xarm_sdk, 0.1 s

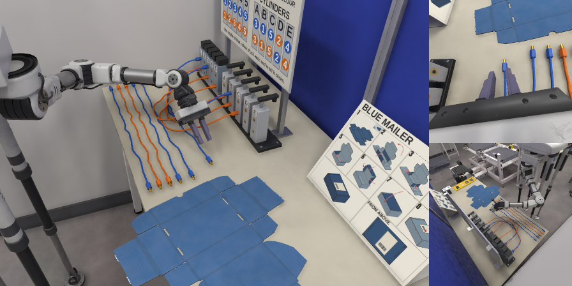R 741 -37 69, 20 -67 -71, -96 -28 -1, 22. Base. Camera 447 -968 847, 26 73 -63, 94 -33 0
arm.set_servo_cartesian([740.7, -36.7, 68.5, -179.5, -44.5, -74.1])
arm.set_gripper_position(173)
base.move(0.0, 0.0, 0.0)

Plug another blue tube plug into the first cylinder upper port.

arm.set_servo_cartesian([738.9, -38.7, 48.5, -179.5, -44.5, -81.6])
base.move(0.1, 0.0, 0.0)
